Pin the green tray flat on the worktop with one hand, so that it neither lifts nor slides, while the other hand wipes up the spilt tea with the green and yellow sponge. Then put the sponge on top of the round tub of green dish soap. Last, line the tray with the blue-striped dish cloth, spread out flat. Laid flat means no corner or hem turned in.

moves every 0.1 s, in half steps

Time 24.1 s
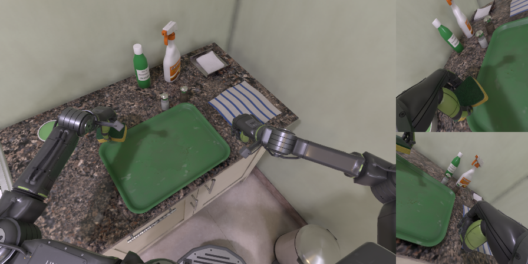C558 R536673357486597520452476584000t521544580i518548625m506544574r490540566l478539560e625628295 L430676359500600500489500401045t516489624i521428625m504430625r487434622l473434610e409630262

R411522548510476505500 L546500495500520498500
R417528545510478503500 L546500497500520500500
R427536540508482502500 L546502497500518500500
R446546531506490502500 L548502497500518500500
R463550522 L548500497500520500500e505506516
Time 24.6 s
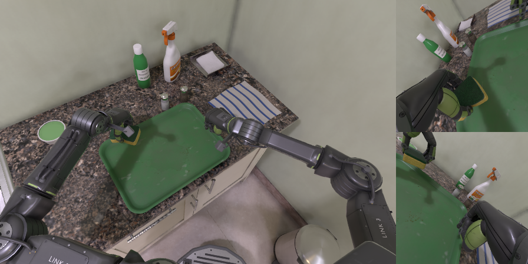C558 R514683369480595522438470573000t521544580i518548625m506544574r490540566l478539560e604634300 L442677359500600500471500404045t516489624i521428625m504430625r487434622l473434610e410633264

R475550514e454544499 L548500497500520500500e507508516
R483546511502500500500e460548495 L546500497500518500500
R492532505e474536494 L546506495500518500500
R498514502e486516497 L544510497500518500500
R502506498 L540518497500514500500
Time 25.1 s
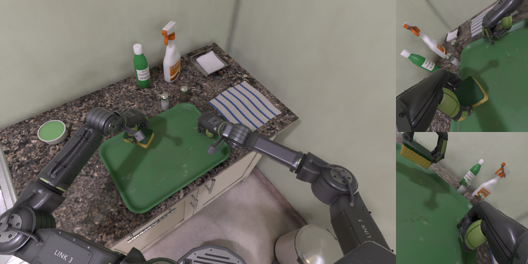C558 R509693372480595523438469572000t521544580i518548625m506544574r490540566l478539560e596643300 L454679358500600500455500411045t516489624i521428625m504430625r487434622l473434610e412635269

R502502496 L536524496500508500500
R502502496 L530530496500504500500
R502504496 L524534496
Ri499500500 L518534497
R502506498 L514530499
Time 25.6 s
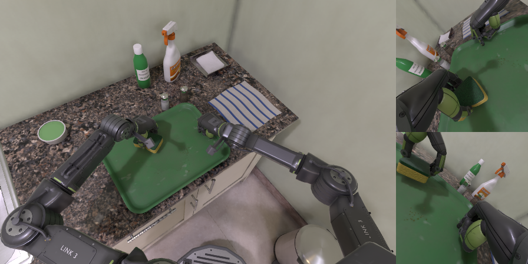C558 R509693372480595524438469572000t521544580i517548625m506544574r490540566l478539560e596643300 L461687358500600500451500413045t516489624i521428625m504430625r487434622l473434610e413639271

R502508498i500499500 L508520499
R502510498 L504510498
L502504498
hold
hold
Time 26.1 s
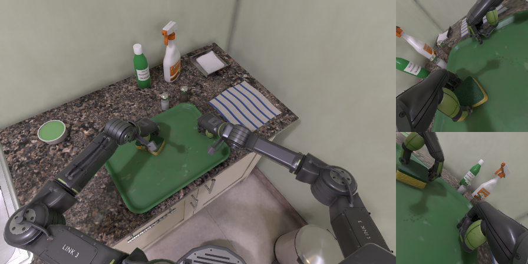C558 R509693372479595524438468572000t521544580i517548624m506544574r490540566l478539560e596643300 L463691358500600500451500413045t516489624i521428625m504430625r487434622l473434610e414641271

hold
hold
L500500500
hold
Ri499500500 L500500500
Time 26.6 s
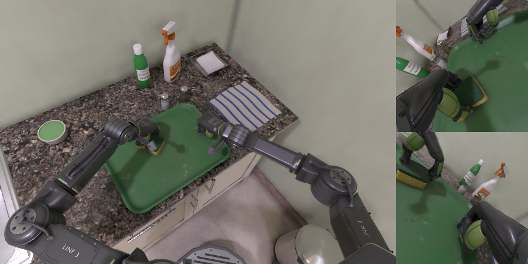C558 R509693372479595524438468572000t521544580i517548624m506544574r490540566l478539560e596643300 L462691358500600500451500413045t517489624i521428625m504430625r487434622l473434610e414641271

hold
hold
L500504498
Ri499501500 L500508498
hold
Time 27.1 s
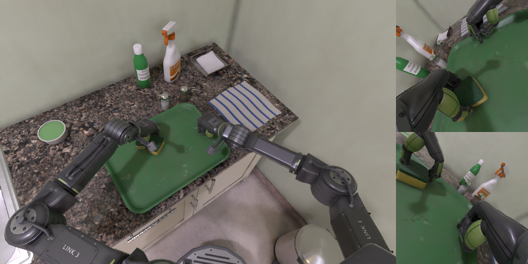C558 R509694372479595524438468572000t521544580i517547624m506544574r490540566l478539560e596643300 L462691358500600500451500413045t517489624i521428625m504430625r487434622l473434610e414641271

L502506498
Ri499502501
R502510496
L500504498
hold
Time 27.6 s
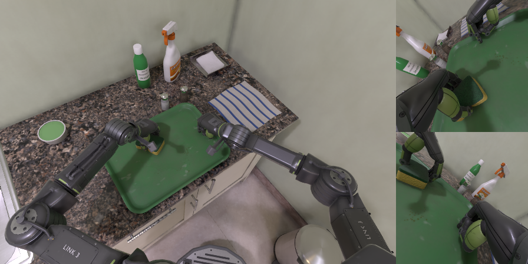C558 R509693372479595524438468572000t521544580i517548625m506544574r490540566l478539560e596643300 L462692358500600500451500413045t517490624i521428625m504431625r487434622l473434610e414641271

L504504500
Ri499500500 L520504505
L539504511m500501500
L553502515
L557502516
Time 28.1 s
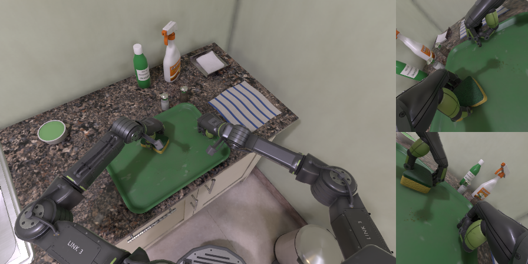C558 R509694372479595524438468572000t521544580i517548625m506544574r490540566l478539560e596643300 L468692360500600500451500413045t516490624i521429625m504431625r487434622l473434610e416644276

L558502508
L556502500
L559502494
L559502490
L557502484
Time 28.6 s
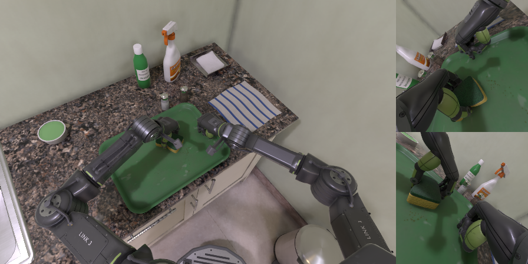C558 R509694372479595524438468572000t521544580i517548625m506544574r490540566l478539560e596643300 L482691361500600500451500413045t515490624i521429625m504431625r487434622l473434610e422649282

Ri500501500 L553502479
L550502471
L544502463
L539504454
Ri499501500 L533502450
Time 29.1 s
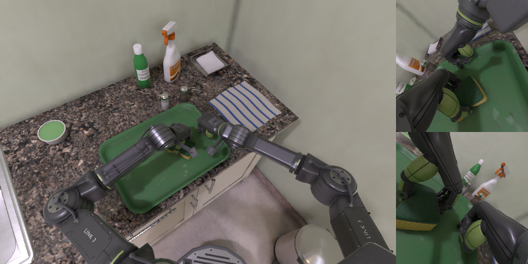C558 R509694372479595524438468572000t521544580i517547624m506544574r490540566l478539560e596643300 L494692353500600500451500413045t515489624i521429625m504431625r487434622l473434610e423651283

L519502447
L503502446
Ri499502501 L485502451
L471502456
L460502461
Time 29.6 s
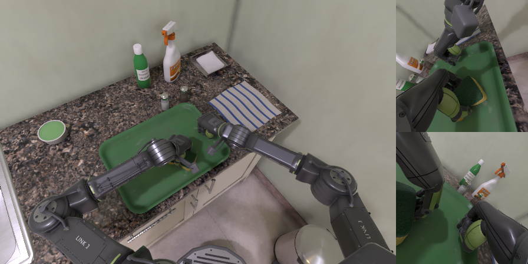C558 R509694372479595524438468572000t521544580i517548624m506544574r490540566l478539560e596643300 L493692341500600500451500413044t516488624i521428625m504430626r487434622l473434610e418648276

Ri499502501 L456502465500500500500
R502510498 L456502467
L456500467
L454500467
Ri499500500 L456494469
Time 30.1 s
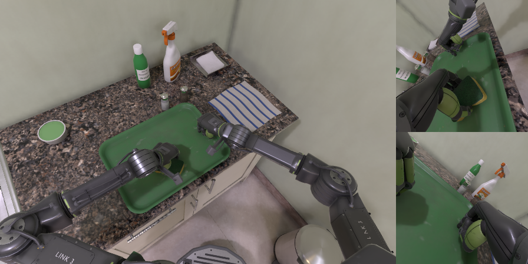C558 R509693372479595524438468572000t521544580i517548625m506544574r490540566l478539560e596643300 L481692333500600501451500413044t517488624i521428625m504430626r487434622l473434610e410635264

Ri500499500 L463474480
Ri499500500 L470452492
Ri500501500 L470444504
L461450510
L455462511
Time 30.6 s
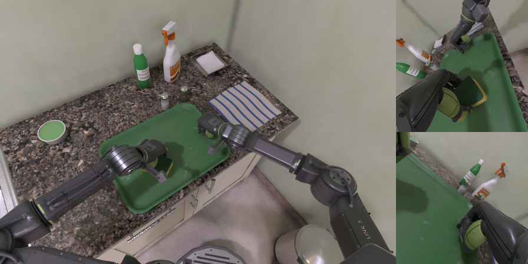C558 R509694372479595524438468572000t521544580i517547624m506544574r490540566l478539560e596643300 L471682331500600500451500413045t517489624i521428625m504430626r487434622l473434610e407624255

Ri499503501 L457470511
L476482506
L492492501
hold
L502500500
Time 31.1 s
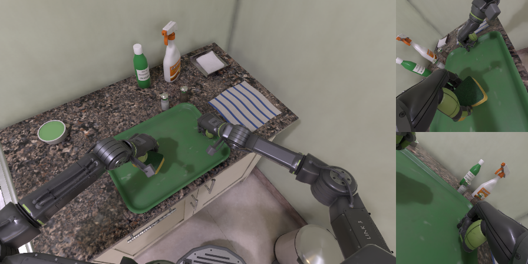C558 R509694372479595524438468572000t521544580i517548625m506544574r490540566l478539560e596643300 L465678333500600500451500413045t516489624i521428625m504430626r487434622l473434610e407620253

L498500500
R502508498 L478498507500492500500
R502506498 L455496513500482500500
R502504498i499501500 L439494516500476500500
R502502498 L433492518500474500500
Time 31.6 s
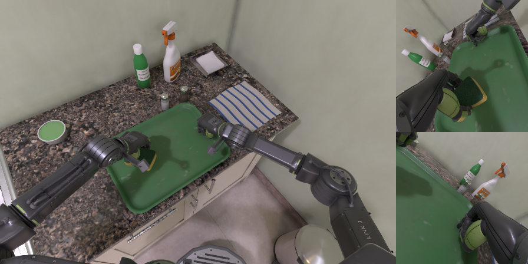C558 R509694372480595524438469572000t521544580i517548625m506544574r490540566l478539560e596643300 L456678336500600500461500408045t516489624i521428625m504430626r487434622l473434610e407618251

R502500496 L431490520500474500500
R504492496i499503501 L431492520500472502500
R504472496 L431492520502472502500
R504448496i499502501 L431492520502472500500
R508428495500502500500i500499500 L431492518500474500500e498508498
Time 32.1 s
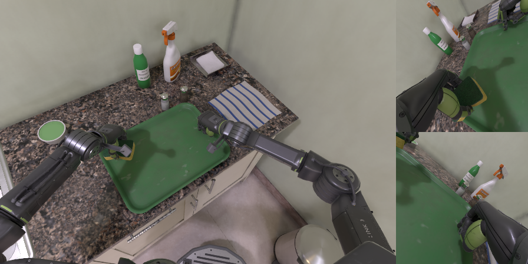C558 R509688372480595523438469572000t521544580i517550625m506544574r490540566l478539560e597640300 L437676343500600500486500401045t516489624i521428625m504430626r487434622l473434610e407615248

R517420489498506500500 L431492518500474502500
R537422478496512500500 L431490520500474502500
R558428466494516500500 L431492518500472502500
R573432460492520499500 L433492518502472500500
R579438457490524497500 L433492520502474500500
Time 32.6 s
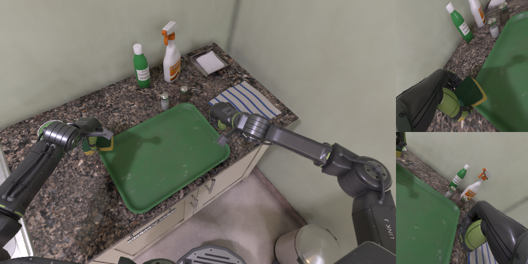C558 R521669366483596522447472580000t521544580i517547624m506544574r490540566l478539560e610629300 L418675349500600500511500401045t516489624i521428625m504430626r487434622l473434610e407617250

R585446453490524497500 L431492520500474502500
R587454451490524497500 L429494520500472502500
R591466450490524497500 L431494520500472500500
R593476448490522497500 L433492518500474500500
R595486448490522497500 L441492516500476502500
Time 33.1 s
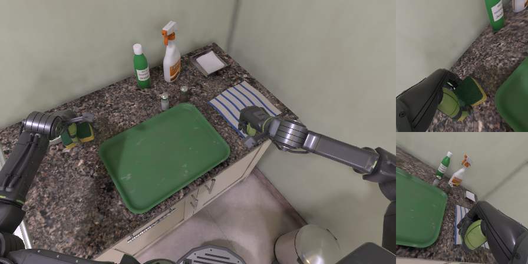C558 R544659353489598517466480592000t521544580i517547624m506544574r490540566l478539560e630621292 L399674355501600499535499406045t516489624i521428625m504430626r487434622l473434610e407624256

R597490448490520497500 L451492513502480502500
R597492448490520497500 L474494506
R597494448492522496500 L492496499500496502500
R595494448492522496500
R597494448490520497500
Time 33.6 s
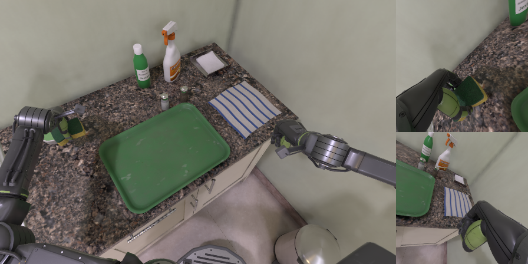C558 R569657339495599512484487598000t521544580i517547624m506544574r490540566l478539560e648618279 L392673357500600500544500410045t516489624i521428625m504430626r487434622l473434610e408627259

R597494448490520497500
R597494448490520497500
R595492448492522498500
R595492448492522498500
R595494448492520498500
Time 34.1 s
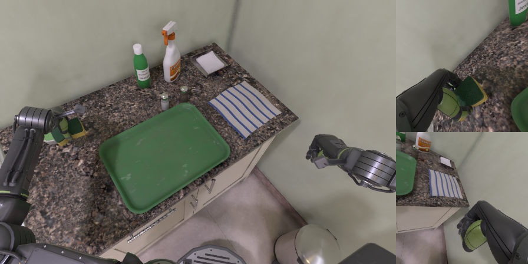C558 R595655325498600505503495600000t521544580i517547624m506544574r490540566l478539560e662618260 L392673357500600500544500410045t516489624i521428625m504430626r487434622l473434610e408627259

R593494450490520497500
R577494459492516498500
R554496469494512498500
R529498484
R510498495
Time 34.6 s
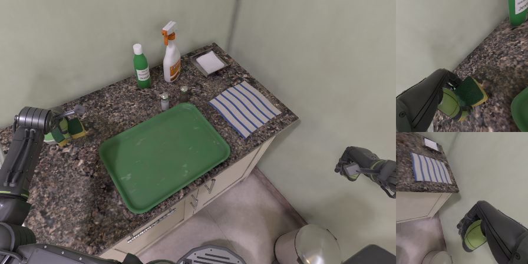C558 R612654316500600500516500599000t521544580i517547624m506544574r490540566l478539560e669619245 L392673357500600500544500410045t516489624i521428625m504430626r487434622l473434610e408627259

hold
R502498498
hold
hold
hold
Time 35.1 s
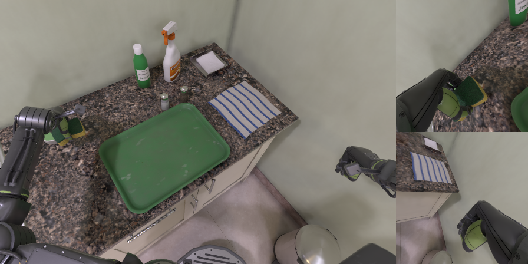C558 R612654316500600500516500599000t521544580i517547624m506544574r490540566l478539560e669619245 L392673357500600500544500410045t516489624i521428625m504430626r487434622l473434610e408627259

L502496496
L502496496
hold
hold
L482498503
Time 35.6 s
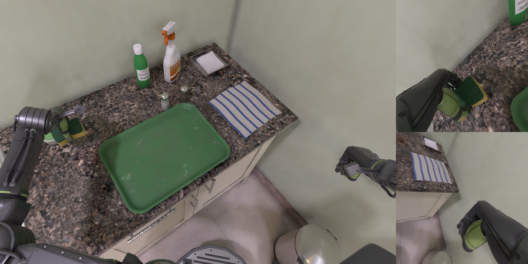C558 R612654316500600500516500599000t521544580i517547624m506544574r490540566l478539560e669619245 L392673357500600500544500410045t516489624i521428625m504430626r487434622l473434610e408627259

L459502509
L443506516
L431508520
L427512519500500500500
L433516518500500500500
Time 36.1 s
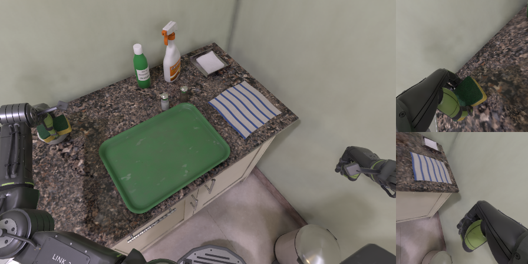C558 R612654316500600500516500599000t521544580i517547624m506544574r490540566l478539560e669619245 L376675362500600500544500410045t516489624i521428625m504430626r487434622l473434610e412635269

L453524513
L474532506
L488530499
L496522498
L500510498t499494500i501500500m500499500r500499500l499496500
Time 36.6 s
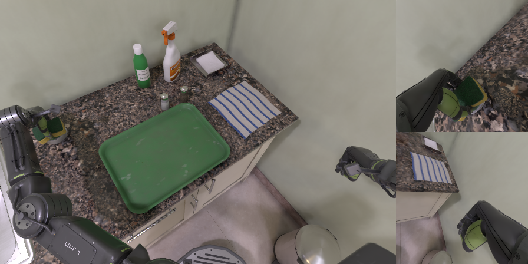C558 R612654316500600500516500599000t521544580i517547624m506544574r490540566l478539560e669619245 L368683365500600500544500410045t516489624i521428625m504430626r487434622l473434610e416639278

L502502498500500500500t499496500i500496500m500494500r500492500l499489500
Lt499497500i500493500m500492500r500488499l500486500
Lm500493499r500489499l501488499
Lt498495500i500497500m500496499r500492499
Lt498498500i500496500m500495499r500493499l500495500
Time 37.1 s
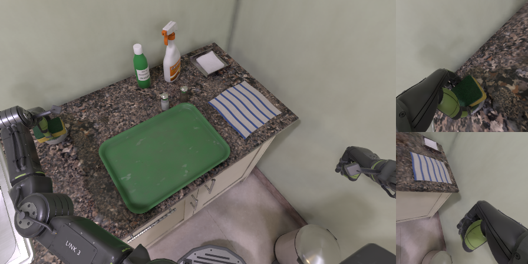C558 R612654316500600500516500599000t521544580i517547624m506544574r490540566l478539560e669619245 L368684365500600500544500410055t516489624i521419625m504420625r487419621l473418609e417639278

Lt499498500m500496500r500497500
Lt499501500i500495500m500494500r500497500l500497500
L502498496t500501500m500495500l500497500
Lt500505500i500494500m500495500r500495500l500494499
L502496496i500497500m500498500
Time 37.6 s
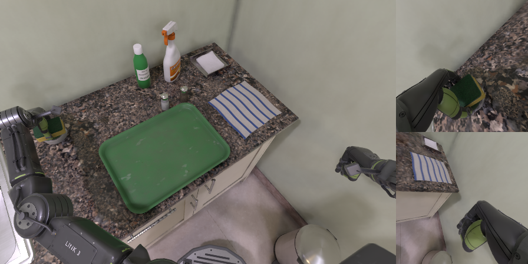C558 R612654316500600500516500599000t521544580i517547624m506544574r490540566l478539560e669619245 L368684365500600500544500410065t514491625i521412625m504411625r487414621l472412609e416639278

Lt500504500i500499500
Li500501500m500501500
Lt501504500i500498500m500498500r500497500l500498499
L502496496i500498500
Lt500505500i500495500m500495500r500495500l500496499
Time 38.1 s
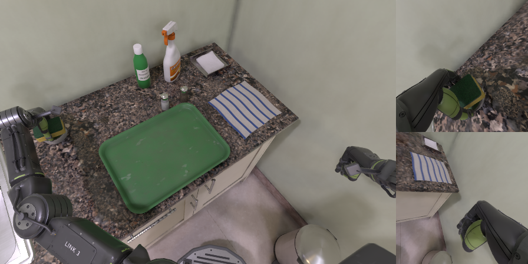C558 R612654316500600500516500599000t521544580i517547624m506544574r490540566l478539560e669619245 L368684364500600500544500410073t515497625i521409626m504409625r487409621l472408608e416639277

L502496496l500498500
Ll500498500
Lt500501500l500499500
hold
hold
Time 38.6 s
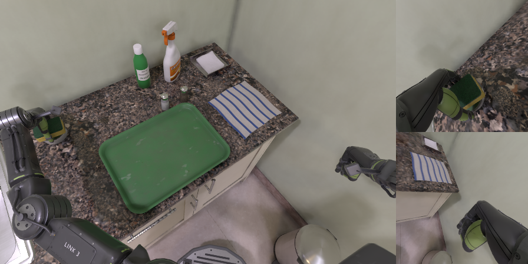C558 R612654316500600500516500599000t521544580i517547624m506544574r490540566l478539560e669619245 L368684364500600500544500410080t515501625i521406626m504406625r487405621l472405607e416639277

L502472498
L506446498t500495500i500505500m500506500r500507500l500505502
L524436500500502500500t500489500i500511500m500512500r500512500
L548444501500504500500t500489500i500511500l500505501
L576462505502506500500t500497500i500504500m500505500l500505500
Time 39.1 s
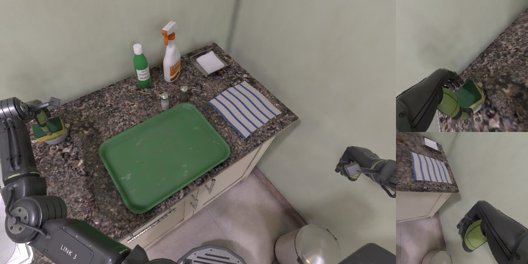C558 R612654316500600500516500599000t521544580i517547624m506544574r490540566l478539560e669619245 L373673365500600500542500409061t515492625i521415626m504416625r487416621l472411609e414636275

L600482508502508500500t500497500i500503500m500502500l500504500
L610496509500510500500t501500500i500501500l500503500
L612502509500510500500t500494500i500504500m500502500l500501500
L612506509500510500500t500499500i500501500m500501500
L610510509500510498500t500492500i500505500m500503500e500500500
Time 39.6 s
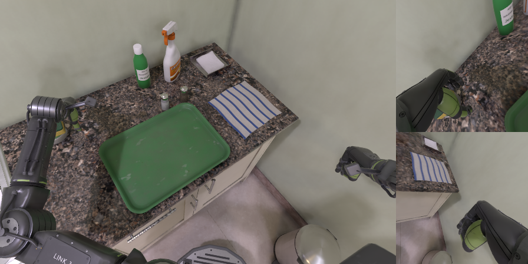C558 R612654316500600500516500599000t521544580i517547624m506544574r490540566l478539560e669619245 L402672367499600500535501406054t515488625i521419626m504419625r487417621l472416609e411635268

L610512509500510498500t500500499i500499500m500499500
L610510509500510500500t500501500m500499500
L612512507500510500500
L610512509502510498500
L610510509502510498500
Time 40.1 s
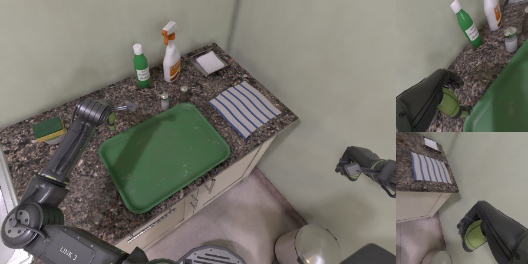C558 R612654316500600500516500599000t521544580i517547624m506544574r490540566l478539560e669619245 L431676369500600501526501403055t515488625i521418626m504418625r487417621l472415609e414639273

L612508509500510500500
L612504507500510500500
L612504507500510500500
L612502509500510500500
L612500509500510500500
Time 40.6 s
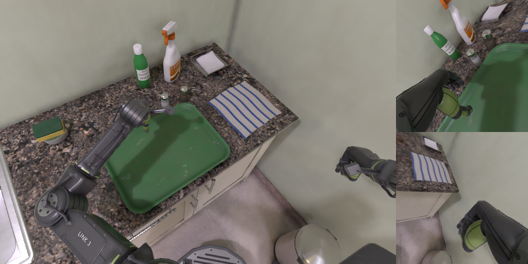C558 R612654316500600500516500599000t521544580i517547624m506544574r490540566l478539560e669619245 L461678371500600501517501401055t515488625i521418626m504418625r487417621l472415609e423647284

L612498507500510500500e549518553
L610496507500510500500
L610494509502510500500
L610496509502510500500
L610496507500510500500
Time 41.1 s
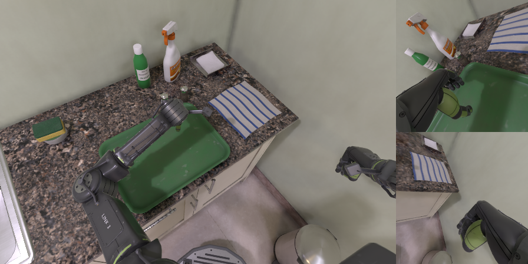C558 R612654316500600500516500599000t521544580i517547624m506544574r490540566l478539560e669619245 L490678374499600502508502400055t515488625i521418626m504418625r487417621l472415609e438652298

L610494507500510498500
L610494507500510498500
L610494507500510500500e577498543
L610494507502510500500e580494539
L608496509502510500500e584494533
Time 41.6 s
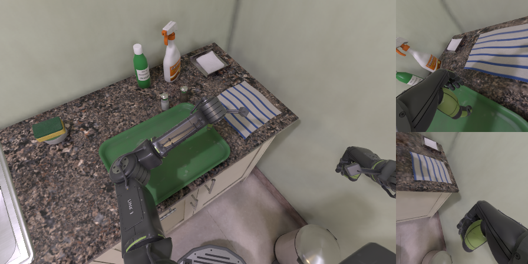C558 R613655316500600500516500599000t521544580i517547624m506544574r490540566l478539560e669619245 L520677376500600502498502400055t515488625i521418626m504418625r487417621l472415609e458653310

L608502509502510500500e586496527
R498498498 L608508507500508500500e587496522
L604520507500508500500
L598526506502508498500
L578528503502506498500
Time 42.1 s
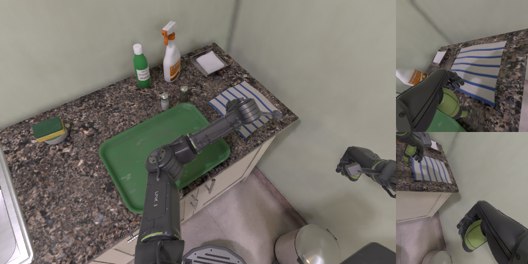C558 R613655316500600500516500599000t521544580i517547624m506544574r490540566l478539560e669619245 L549681378500600502490502400055t515488625i521418626m504418625r487417621l472415609e482652315

L556522502502504498500
L526512502
L506504498500502500500
hold
hold
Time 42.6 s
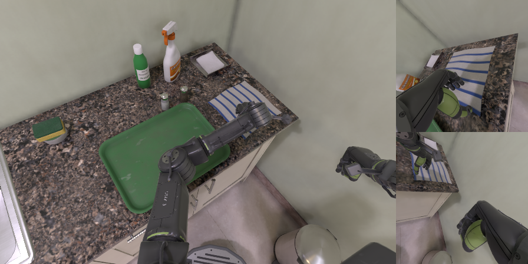C558 R613654316500600500516500599000t521544580i517547624m506544574r490540566l478539560e669619245 L557684379500600502488502401055t515488625i521418626m504418625r487417621l472415609e488653315

hold
hold
L496498500
L492498499
hold
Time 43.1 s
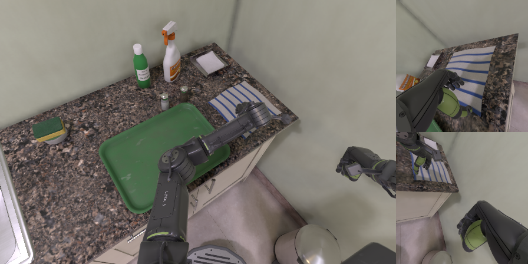C558 R613654316500600500516500599000t521544580i517547624m506544574r490540566l478539560e669619245 L557684379500600502488502401055t515488625i521418626m504418625r487417621l472415609e488653315

hold
L498498500
hold
L498502498
L498516498
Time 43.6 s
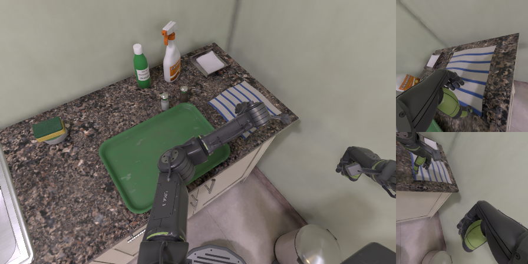C558 R613654316500600500516500599000t521544580i517547624m506544574r490540566l478539560e669619245 L556684379500600502488502401055t515488625i521418626m504418625r487417621l472415609e488653315

L496528500
L496532500
L498530500
L498522498
L498512498
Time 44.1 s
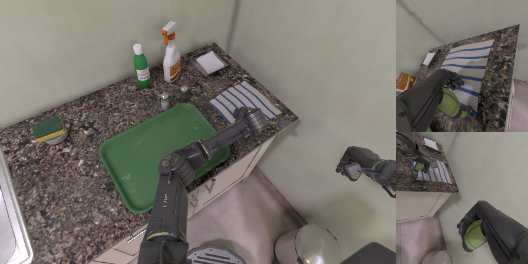C558 R613654316500600500516500599000t521544580i517547624m506544574r490540566l478539560e669619245 L556692380500600502488502401055t515489625i521418626m504418625r487417621l472415609e488656313

L496510498
L496512498
hold
Lt501500500
hold
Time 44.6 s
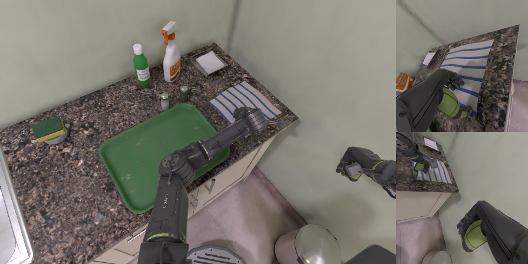C558 R613654316500600500516500599000t521544580i517547624m506544574r490540566l478539560e669619245 L556692380500600502488502401056t514489624i521418626m504418625r487417621l472415609e488656313

hold
L496508498t501498500i500501500r500506500l500506500
L496504498t501488499i500506499m500503499
Lt502477497i500512499m500506499
Lt503470494i500515498m500509499r500503500l500502500
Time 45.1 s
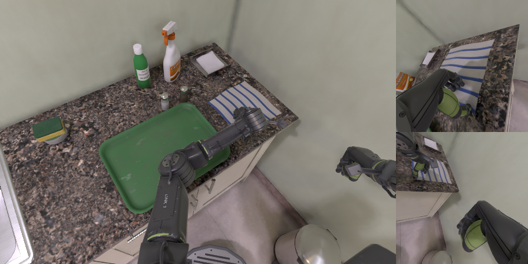C558 R613655316500600500516500599000t521544580i517547624m506544574r490540566l478539560e669619245 L556692380500600502488502401042t515479623i521424625m504421624r487423621l472421609e488656313

L496502498t502475494i500514498m500510499r500505500l500505500
Lt501488497i500510498m500509499r500508500l500508500
Lt499501501i500504500m500506500r500509500l500509500
Lt499506503r500508500l500507500
Lt499509503i500497501m500500501r500502500l500502500
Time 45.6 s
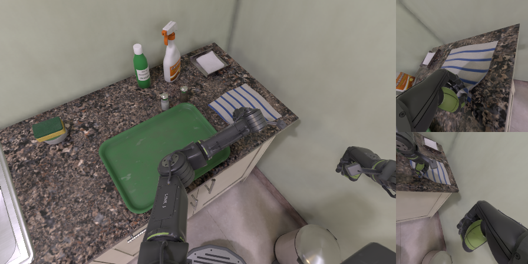C558 R613654316500600500516500599000t521544580i517547624m506544574r490540566l478539560e669619245 L556693380500600502488502401010t516460620i521437623m504433624r487433621l472431609e488657313

Lt499514503i500493501m500496501r500496500l500496500
Lt499516503i500490502m500494501r500492500l500493500
Lt499515503i500491502l500494500
Lt499512502i500493501m500496501
Lt500510501m500499500
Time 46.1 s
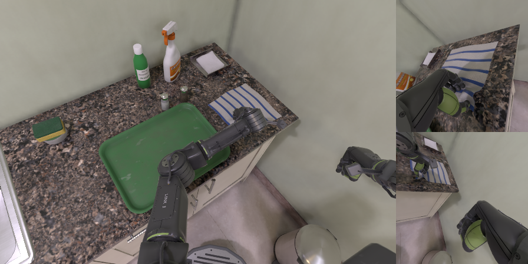C558 R613654316500600500516500599000t521544580i517547624m506544574r490540566l478539560e669619245 L556692380500600502488502401035t515477624i521427626m504427625r487427621l472425609e488657313

Lt500508501i500499500
Lt500502501i500501500r500504500l500504500
Lt501488498i500506499m500502499r500505500l500505500
Lt502476495i500511498m500505499
L498504498t503470491i500514497m500507499
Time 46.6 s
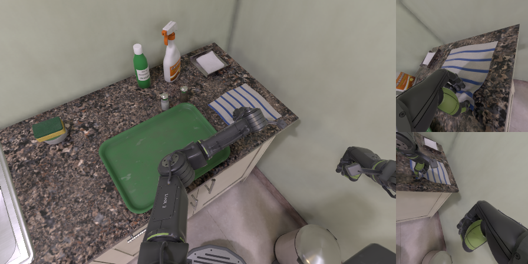C558 R613654316500600500516500599000t521544580i517547624m506544574r490540566l478539560e669619245 L556692379500600502488502401025t515470623i521431625m504429624r487431621l472429609e488657313

Lt502478492i500512497m500507498r500502500l500502500
Lt501493498i500506499m500505500r500504500l500504500
Lt499504503i500501501r500505500l500505500
Lt499507504i500500501r500505500l500504500
Lt500503502i500501500m500502500r500504500l500504500
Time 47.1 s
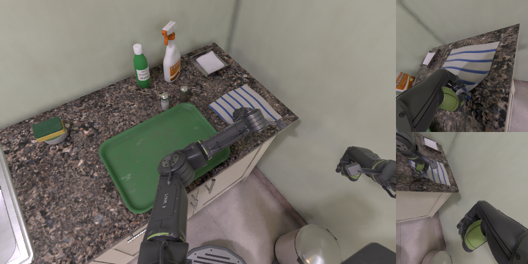C558 R613654316500600500516500599000t521544580i517547624m506544574r490540566l478539560e669619245 L556693379500600502488502401003t516456620i521440624m504436624r487436621l472434609e488657313

Lt500497500i500503500m500503500r500504500l500504500
Lt501494498i500504499m500503500
Lt501487495i500508498m500505499r500502500
Lt502486494i499509497m500505499r500502500l501502500
Li499510497
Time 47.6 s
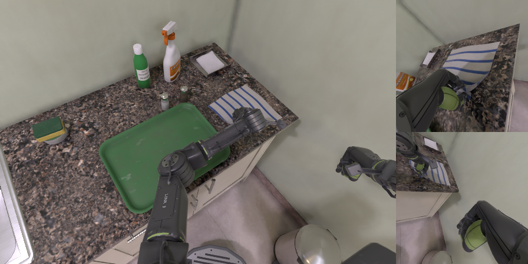C558 R613654316500600500516500599000t521544580i517547624m506544574r490540566l478539560e669619245 L556693379500600502488502401000t516455620i521441624m504442623r487441621l472439609e488657313

Lt502486493m500503499r500502500l500502500
Lt502485493i500512496m500503499r500502500l500502500
Lr500502500l500502500
Lm501503499r500502500l500502500
Lt502484493i499513496
